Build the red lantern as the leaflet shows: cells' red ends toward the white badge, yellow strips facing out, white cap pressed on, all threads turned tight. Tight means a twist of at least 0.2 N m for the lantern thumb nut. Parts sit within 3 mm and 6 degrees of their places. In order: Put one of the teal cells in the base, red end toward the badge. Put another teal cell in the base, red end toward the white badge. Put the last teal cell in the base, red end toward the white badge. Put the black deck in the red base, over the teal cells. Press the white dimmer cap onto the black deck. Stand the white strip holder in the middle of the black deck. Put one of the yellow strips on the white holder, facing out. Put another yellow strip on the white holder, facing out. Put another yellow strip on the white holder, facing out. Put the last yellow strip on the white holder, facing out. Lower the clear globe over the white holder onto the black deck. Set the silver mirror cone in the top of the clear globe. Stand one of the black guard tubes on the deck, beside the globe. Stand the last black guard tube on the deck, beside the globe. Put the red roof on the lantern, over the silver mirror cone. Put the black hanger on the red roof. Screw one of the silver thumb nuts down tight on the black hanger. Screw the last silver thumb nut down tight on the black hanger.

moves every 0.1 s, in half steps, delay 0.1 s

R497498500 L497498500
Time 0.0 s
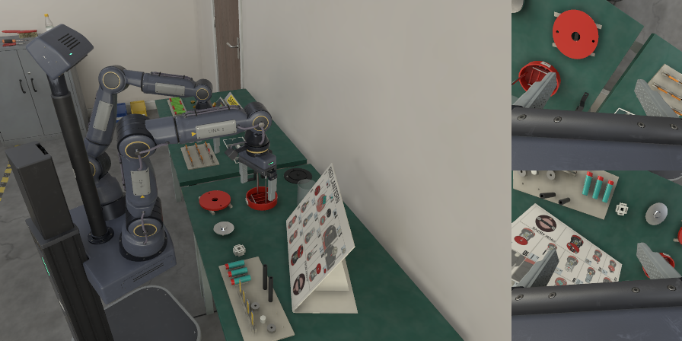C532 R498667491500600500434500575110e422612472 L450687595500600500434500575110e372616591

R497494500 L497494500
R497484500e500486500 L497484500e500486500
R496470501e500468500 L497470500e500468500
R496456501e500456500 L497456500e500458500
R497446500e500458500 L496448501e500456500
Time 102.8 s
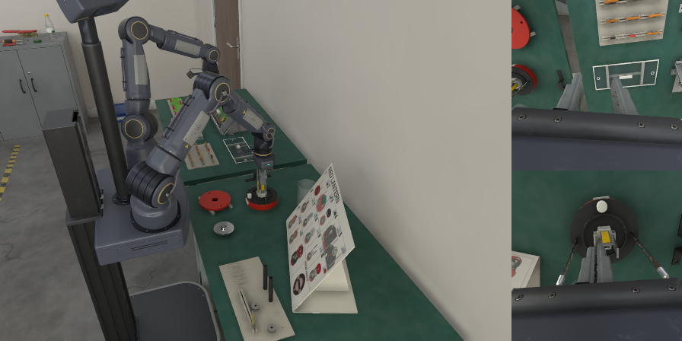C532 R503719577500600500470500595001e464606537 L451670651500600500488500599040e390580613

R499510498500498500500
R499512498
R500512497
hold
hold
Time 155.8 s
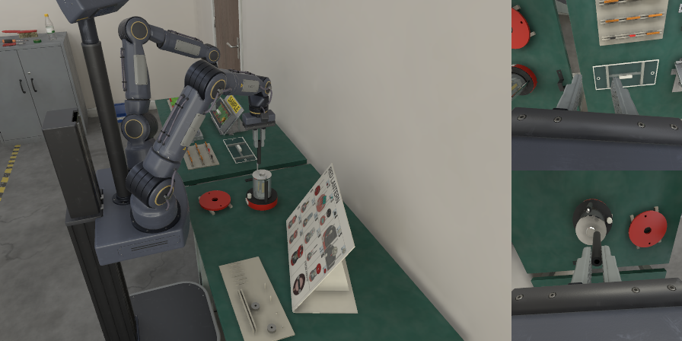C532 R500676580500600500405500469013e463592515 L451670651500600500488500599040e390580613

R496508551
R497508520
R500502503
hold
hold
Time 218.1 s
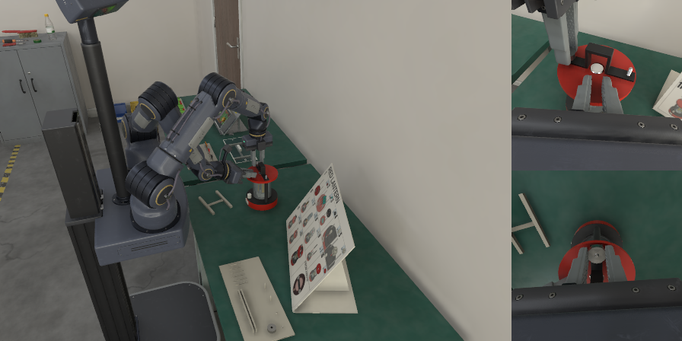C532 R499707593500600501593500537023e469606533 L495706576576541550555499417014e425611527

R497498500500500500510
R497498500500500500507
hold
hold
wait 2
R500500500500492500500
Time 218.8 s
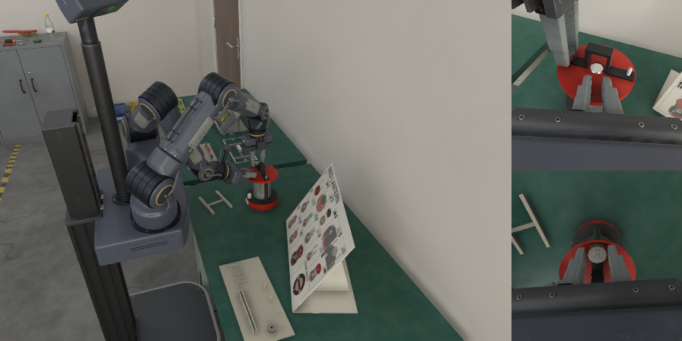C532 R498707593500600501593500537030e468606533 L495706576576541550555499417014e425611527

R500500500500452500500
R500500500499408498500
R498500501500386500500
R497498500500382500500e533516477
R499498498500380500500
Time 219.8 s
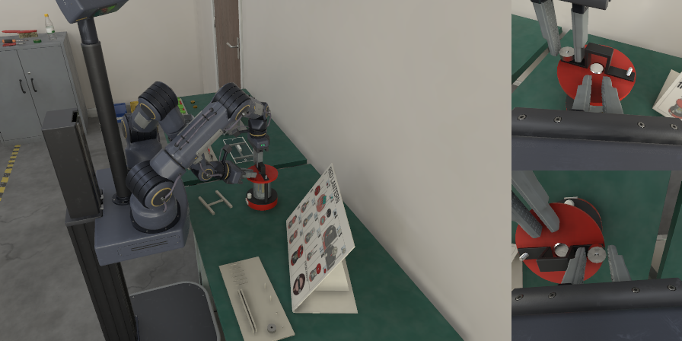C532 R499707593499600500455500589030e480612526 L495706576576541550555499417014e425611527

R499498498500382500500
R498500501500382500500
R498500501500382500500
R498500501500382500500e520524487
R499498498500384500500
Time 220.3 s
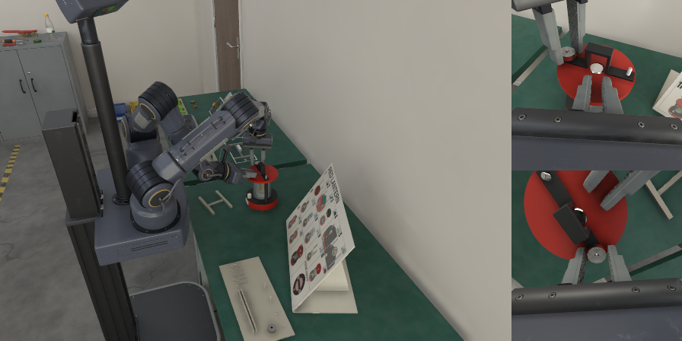C532 R499707593499600499400499490030e487619522 L495706576576541550555499417014e425611527

R497500500500382500500
R497500500500382500500
R498500501500392500492e515522491
R500498500500430500500
hold
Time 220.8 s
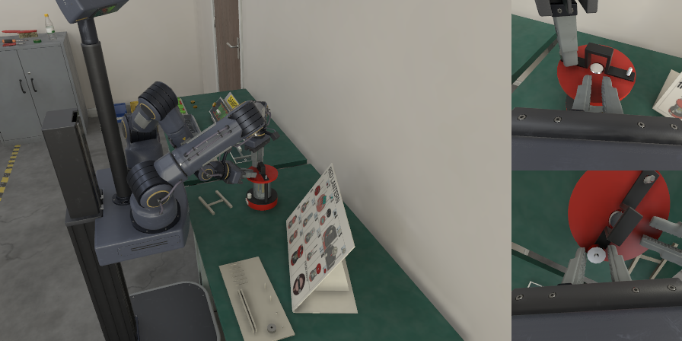C532 R499707593500600499451499413030e490624519 L495706576576541550555499417014e425611527

R498498501502496499500
hold
R497500500500500500492
hold
hold
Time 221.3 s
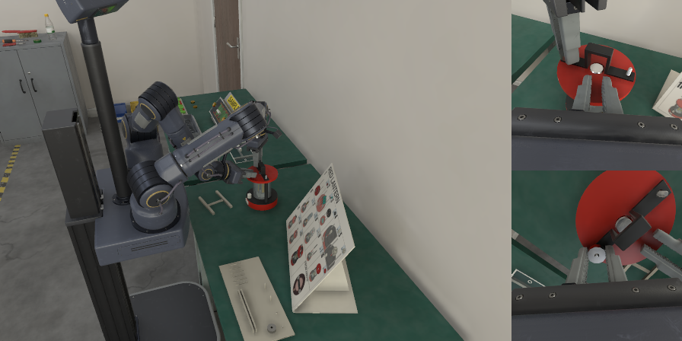C532 R499707593500600500461500408023e491624519 L495706576576541550555499417014e425611527

R497500500500508500500
R497500500500542500500
R497500500500580500500
R497500500500598500500e489486509
R498500501500600500500
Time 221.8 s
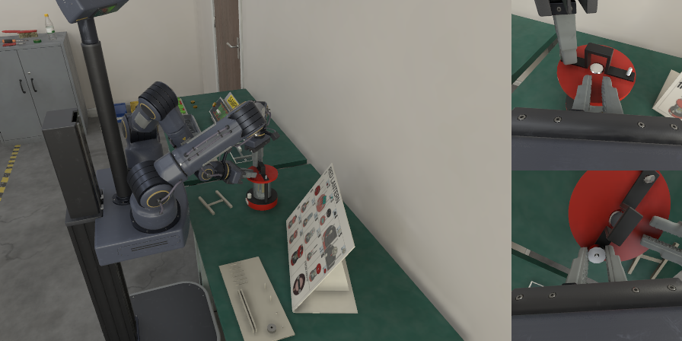C532 R499707593500600500435500424023e489622520 L495706576576541550555499417014e425611527

R498500501500600500500
R498500501500604500500
R498500501500604500500
R498500501498602501500e487488510
R498500501498602501500
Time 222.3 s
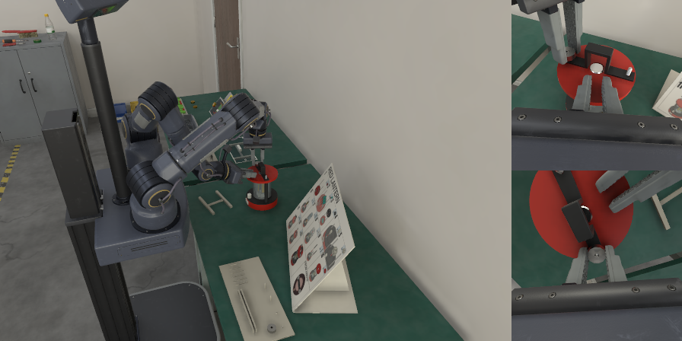C532 R499707593500600500400500506023e485617522 L495706576576541550555499417014e425611527

R498500501500604500500
R498500501500598500500
R498500501500594500500
R500500500500592500500
R500500500499590498500e485488509
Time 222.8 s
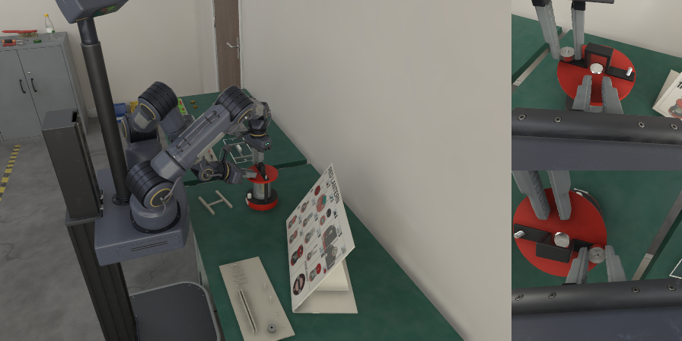C532 R498707593499600500444499583023e481613525 L495706576576541550555499417014e425611527

R500500500499590498500
R500500500500584500500
R500500500500554500500
R500500500499522498500
hold
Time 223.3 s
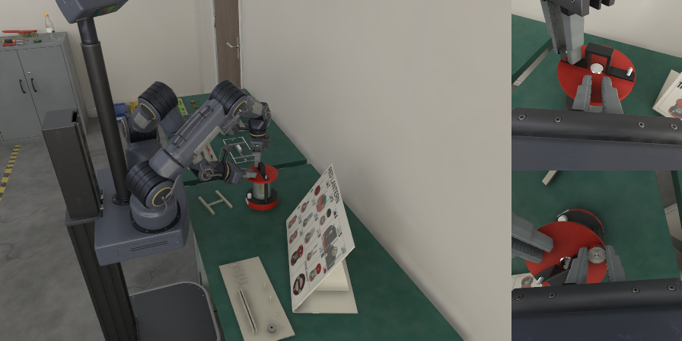C532 R498707593499600500511500599023e477610528 L495706576576541550555499417014e425611527

hold
R500500500500520500500
R500500500500540500500
R500500500500550500500
R500500500500546500500
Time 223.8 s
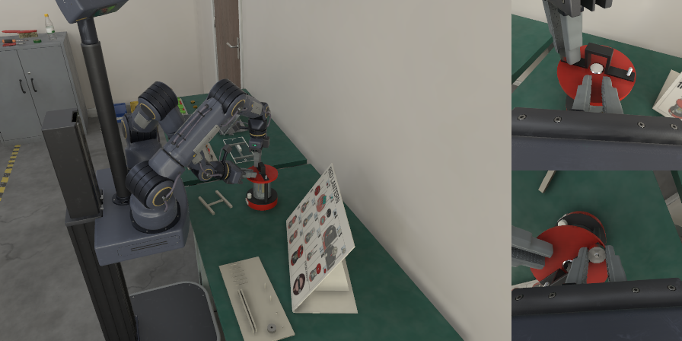C532 R499707593499600500526500596023e475610529 L495706576576541550555499417014e425611527

R500500500500530500500
hold
hold
R499500498499504498510
R499500498499504498507
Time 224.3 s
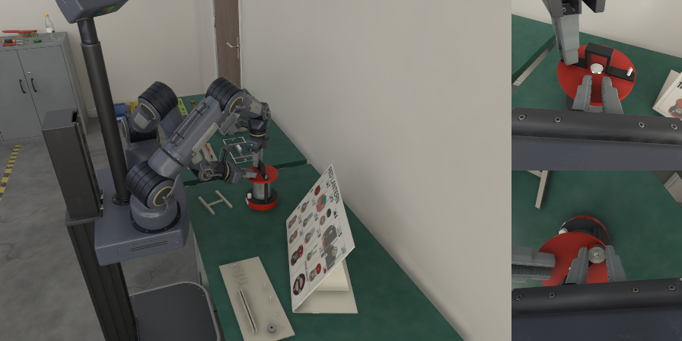C532 R499707593499600501546500589023e474609530 L495706576576541550555499417014e425611527

hold
hold
hold
hold
R497494502
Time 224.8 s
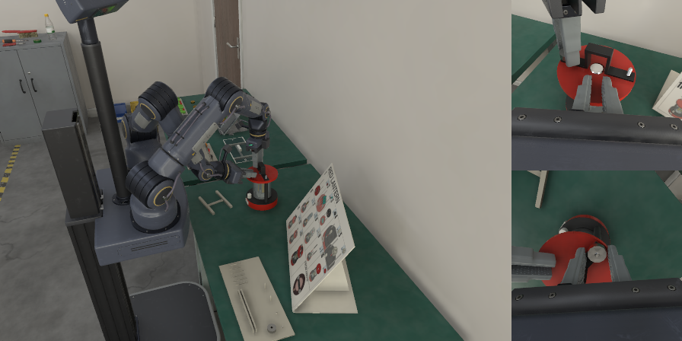C532 R499707592499600500547500588030e474609530 L495706576576541550555499417014e425611527

R497470502
R498442497502498499500
R499414478500494500500
R501408452500488500500e490452435
R503434415500480500500
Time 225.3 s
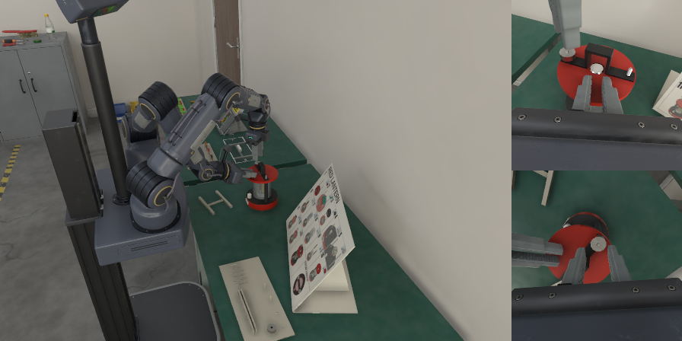C532 R499696591500600500545500589030e471603526 L495706576576541550555499417014e425611527

R503470386500474500500
R502502375498472501500
R503520376498472501500
R503530376500472500500
R504534374500470500500 L496504501
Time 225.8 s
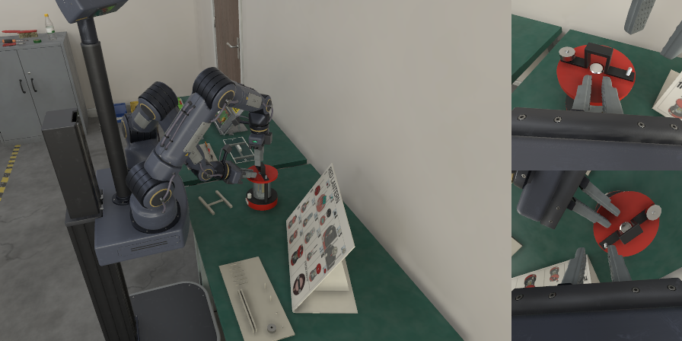C532 R500689563500600501524499597030e469593502 L495706575576541550555499417014e425611527

R503534376499470498500 L494478499
R503534376497470500500 L497450502498504504500e468448530
R500532379498472501500 L493444510495520514500e473422564
R500534379500472500500 L486462521494538525500e498406615
R502534378499472498500 L482482526494550528500e528406670
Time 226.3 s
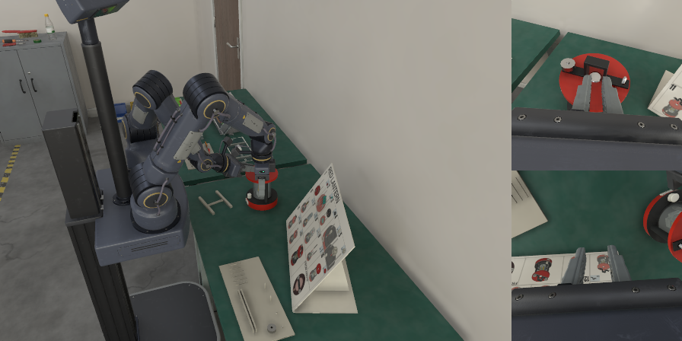C532 R502699529499600501497499600030e466590481 L495699576577545545550501413014e420601534

R502532385497472500500 L483492523493552523500e532428682
R501522413498480501500 L488494517495542514500e519458639
R499514446500488500500 L492498509496528505500e511482590
R500510460499490498500 L492500503497520502500e510492575
R499510463499490498500 L491502505497518502500e512494601
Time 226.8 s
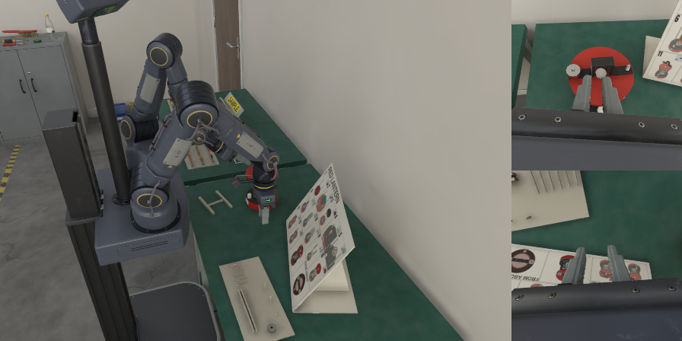C532 R503706504499600501477499597030e462590469 L491696581579560512514502401014e425585571

R500510464500492500500 L492500506498518504500e511500633
R500508467500492500500 L495498509497518502500e503508649
R499508466500492500500 L495496509497518502500e495520648
R499508466500492500500 L493498508497516500500e489532637
R500508467499492498500 L494498505497516500500e485540628
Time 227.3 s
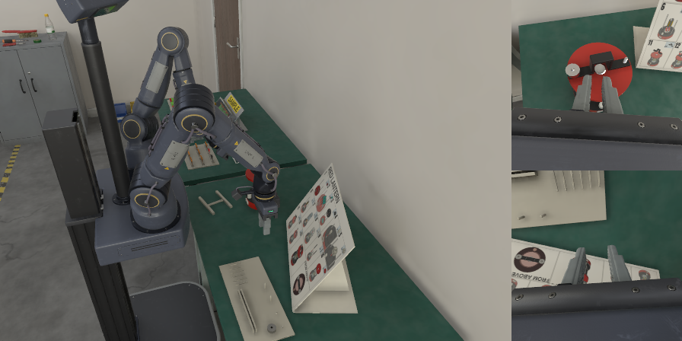C532 R503709494500600501469499595030e461591465 L490696583578563498497500400014e426586604

R500508470499492498500 L494498505497516500500e480546619
R498508468500494500500 L495498506497516500500e476548609
R500508467500494500500 L495498506496516498500e470550596
R500508467500492500500 L495498506498516497500e468550583
R499508466500492500500 L493498508498516497500e463548574
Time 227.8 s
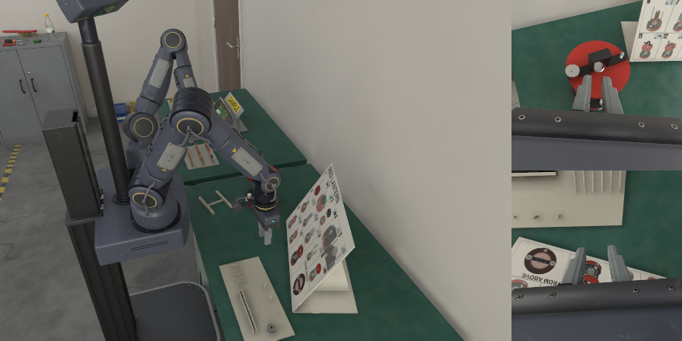C532 R504711485500600501462499593030e460591462 L489696584577562486483498401014e419598634

R498510458500490500500 L492498506496520498500e454560581
R499516446499488498500 L492496509495526494500e438576590
R500518437499486498500 L490496513494528492500e429582585
R502518433500484500500 L488496514494530489500e430572566
R503522412500480500500 L487494515493538485500e418582561
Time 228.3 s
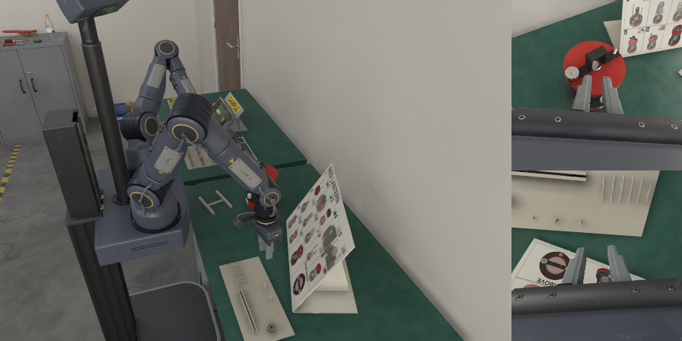C532 R504715472500600500453500588030e460593457 L487695586575558468463496407014e405614655

R503530389498474501500 L485492519490546477500
R501536380499472498500 L485490519490540477500
R502538378499472498500 L487492515491528482500
R503542382500472500500 L492496506494514489500
R504542396500476500500e502550443
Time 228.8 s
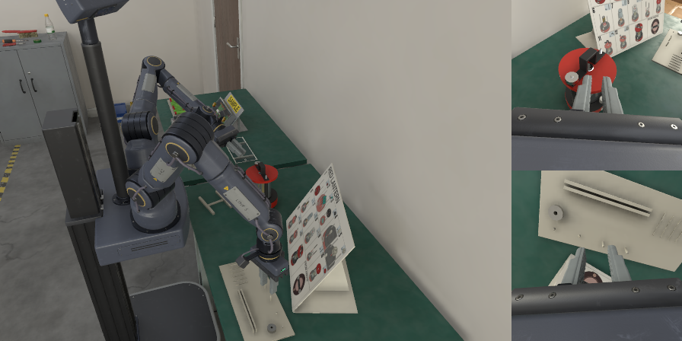C532 R505723444500600500434500575030e460601445 L484693591568543440434499425014e387633666

R503540425499482498500e503544455
R500532457499490498500
R499518483
hold
hold
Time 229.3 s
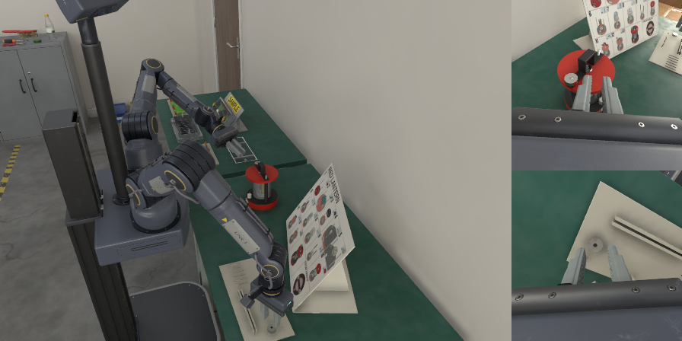C532 R506733427500600501424499565030e461611435 L484693591567542439433500426014e386634666

hold
R501520502497496500500
R502540503497492500500
R502542503
R500528500500498500500
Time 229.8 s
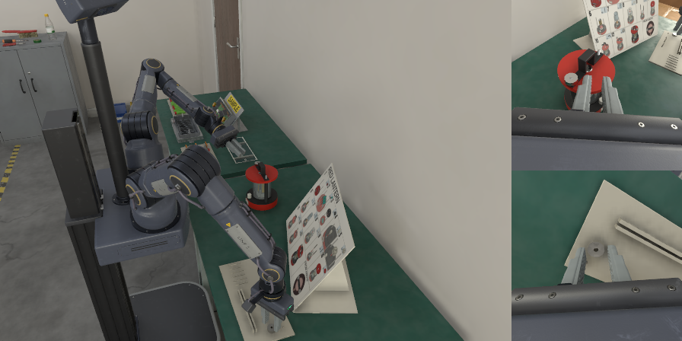C532 R507738427500600499422500563030e463614434 L484694591567542439433500426014e386634666

R497514500
hold
hold
R498498501500500500492
hold
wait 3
